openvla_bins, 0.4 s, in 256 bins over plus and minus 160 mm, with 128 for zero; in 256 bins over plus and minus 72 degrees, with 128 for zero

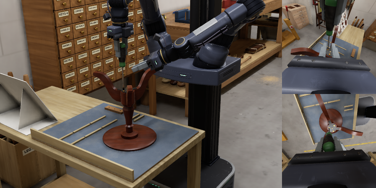R -82 -171 1597, 3 93 38, 67 -30 68, 31. L -23 -109 1612, -88 35 31, 18 -37 91, 16. Base. Camera 848, -3 -93 -37

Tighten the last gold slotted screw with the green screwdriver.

128 124 127 128 127 128 2 128 124 127 128 128 128 37 128 128 128
